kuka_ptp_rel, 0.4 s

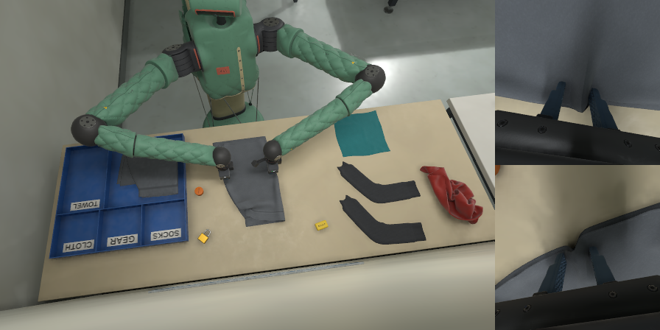R joints 116 48 -125 125 -85 68 -7, 621 -196 17, 0 0 -100, -98 20 0, 38. L joints 102 32 -108 114 94 -75 -22, 668 25 17, 0 0 -100, -98 21 0, 38. Torso joints 515. Base. Camera 1088 -214 1237, -36 10 -93, 33 94 -2

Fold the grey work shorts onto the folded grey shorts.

R: PTP_REL {A1 0.02, A2 -0.20, A3 -0.03, A4 -0.07, A5 0.07, A6 0.23, A7 0.12}
R: GRIP(32.1)
L: PTP_REL {A1 -0.03, A2 0.00, A3 0.03, A4 -0.03, A5 -0.17, A6 0.09, A7 -0.01}
L: GRIP(32.2)
